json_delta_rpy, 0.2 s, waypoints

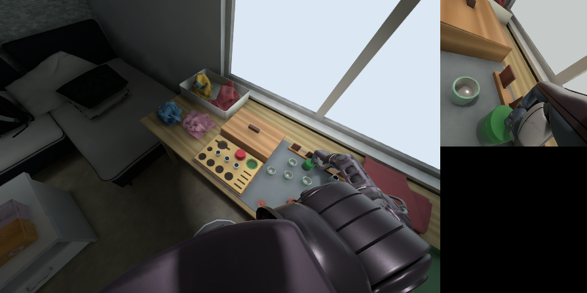R 270 -604 815, 0 0 -100, 94 -35 0, 0, tips 17 36 68, 15 37 104, 5 36 63, -9 34 55, -18 32 50. Base. Head -21 57. Camera 114 -28 1511, 51 -19 -84, -35 -94 0

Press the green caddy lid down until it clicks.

{"arm": {"position": {"x": -0.9, "y": 1.5, "z": -10.3}, "rotation": {"roll": 0.0, "pitch": 0.2, "yaw": 0.0}, "thumb": {"thumb_x": 0.0, "thumb_y": 0.3, "thumb_z": 0.1}, "index": {"index_x": 0.0, "index_y": 2.0, "index_z": 1.0}, "middle": {"middle_x": -0.1, "middle_y": 0.1, "middle_z": 0.1}, "ring": {"ring_x": 0.0, "ring_y": 0.0, "ring_z": -0.1}, "little": {"little_x": 0.1, "little_y": 0.0, "little_z": -0.1}}, "head": {"pan": 0.1, "tilt": 0.0}}
